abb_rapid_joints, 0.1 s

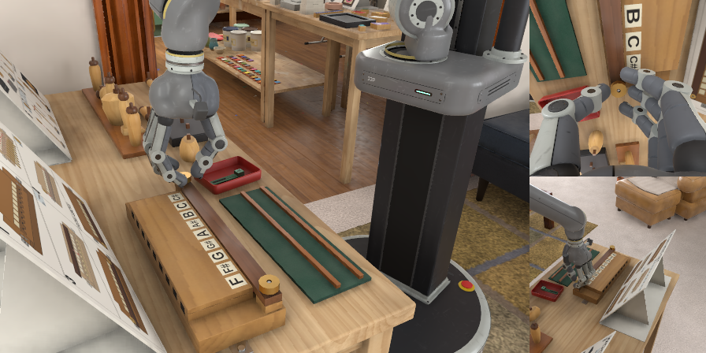R joints 50 47 56 100 -68 64 34, 650 -99 83, 6 -3 -100, 90 -42 7, 26, tips 0 -23 175, 30 12 175, 0 26 179, -30 14 175. Torso joints 719. Camera 1088 528 476, -63 -62 -48, -71 71 1
MoveAbsJ [49.6,47.5,56.2,100.2,-67.5,64.1,34.0], vmax, fine, tool0;
g_MoveTo 26.3;
Set_thumb [0.0,-23.3,175.2];
Set_index [30.3,11.9,174.9];
Set_middle [0.0,26.3,178.9];
Set_ring [-30.3,13.6,174.7];
Set_torso [718.5];

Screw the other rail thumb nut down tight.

MoveAbsJ [50.3,45.6,57.3,100.0,-66.0,65.9,31.9], vmax, fine, tool0;
g_MoveTo 51.1;
Set_thumb [0.0,-40.0,175.7];
Set_index [30.3,34.0,177.4];
Set_middle [0.0,39.8,178.4];
Set_ring [-30.3,33.6,177.2];
